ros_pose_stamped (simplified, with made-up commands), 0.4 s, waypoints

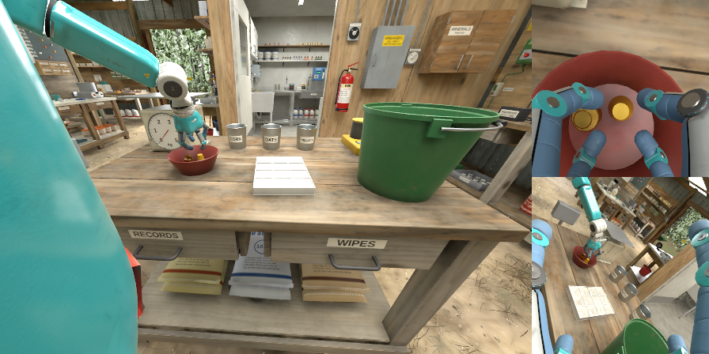R 438 -97 469, -15 99 -7, 99 14 -9, 126, tips 0 -73 123, 72 0 123, 0 72 123, -72 0 123. L 360 677 90, 28 37 -88, 94 7 33, 40, tips 0 27 123, 26 0 123, 0 -26 123, -27 0 123. Camera 137 68 281, 59 65 -48, 74 -67 0
right_pose: {position: {x: 0.4376, y: -0.0974, z: 0.4688}, orientation: {x: -0.502, y: -0.532, z: -0.422, w: 0.536}}
right_gripper: {position: 0.1261}
right_thumb: {thumb_x: 0.0000, thumb_y: -0.0725, thumb_z: 0.1232}
right_index: {index_x: 0.0724, index_y: 0.0000, index_z: 0.1233}
right_middle: {middle_x: 0.0000, middle_y: 0.0724, middle_z: 0.1233}
right_ring: {ring_x: -0.0724, ring_y: 0.0000, ring_z: 0.1233}
left_pose: {position: {x: 0.3602, y: 0.6766, z: 0.0902}, orientation: {x: -0.638, y: -0.731, z: -0.241, w: 0.017}}
left_gripper: {position: 0.0397}
left_thumb: {thumb_x: 0.0000, thumb_y: 0.0267, thumb_z: 0.1228}
left_index: {index_x: 0.0265, index_y: 0.0000, index_z: 0.1227}
left_middle: {middle_x: 0.0000, middle_y: -0.0264, middle_z: 0.1230}
left_ring: {ring_x: -0.0265, ring_y: 0.0000, ring_z: 0.1233}

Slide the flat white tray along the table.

right_pose: {position: {x: 0.4377, y: -0.0973, z: 0.5084}, orientation: {x: -0.502, y: -0.532, z: -0.422, w: 0.536}}
left_pose: {position: {x: 0.3600, y: 0.6761, z: 0.1302}, orientation: {x: -0.642, y: -0.728, z: -0.238, w: 0.013}}
left_gripper: {position: 0.0398}
left_thumb: {thumb_x: 0.0000, thumb_y: 0.0260, thumb_z: 0.1235}
left_index: {index_x: 0.0260, index_y: 0.0000, index_z: 0.1226}
left_middle: {middle_x: 0.0000, middle_y: -0.0256, middle_z: 0.1223}
left_ring: {ring_x: -0.0269, ring_y: 0.0000, ring_z: 0.1234}
